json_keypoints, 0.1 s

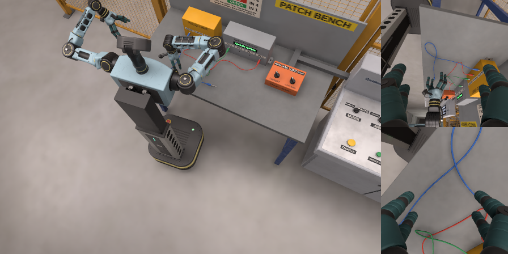R 330 -14 1022, 0 0 -100, 78 62 0, 90, tips 19 -53 131, 19 53 131, -19 53 131, -19 -53 131. L 365 333 1203, 2 -52 -85, 100 4 0, 112, tips 19 66 131, 19 -66 131, -19 -66 131, -19 66 131. Base. Camera -540 -658 2659, 27 22 -94, 35 -93 -12
{"right": {"points": [330.5, -14.1, 1141.9, 287.4, -48.0, 1021.9, 373.4, 20.6, 1022.0], "thumb": [18.6, -53.4, 130.7], "index": [18.6, 52.9, 130.8], "middle": [-18.6, 53.1, 131.0], "ring": [-18.6, -53.2, 131.2]}, "left": {"points": [362.7, 395.4, 1305.2, 430.9, 335.5, 1202.8, 299.3, 329.8, 1203.2], "thumb": [18.6, 66.1, 131.1], "index": [18.6, -66.1, 131.1], "middle": [-18.6, -66.0, 131.1], "ring": [-18.6, 66.1, 131.0]}, "base": [0.0, 0.0, 0.000]}

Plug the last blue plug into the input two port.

{"right": {"points": [329.9, -14.7, 1142.1, 287.0, -48.4, 1022.0, 372.6, 19.9, 1022.3], "thumb": [18.6, -53.2, 130.4], "index": [18.6, 52.8, 130.9], "middle": [-18.6, 53.0, 131.1], "ring": [-18.6, -52.6, 131.1]}, "left": {"points": [362.0, 394.7, 1305.7, 430.2, 334.9, 1203.3, 298.7, 329.1, 1203.6], "thumb": [18.6, 66.1, 131.0], "index": [18.6, -66.1, 131.0], "middle": [-18.6, -66.1, 131.0], "ring": [-18.6, 66.2, 131.0]}, "base": [8.6, -58.6, -0.035]}
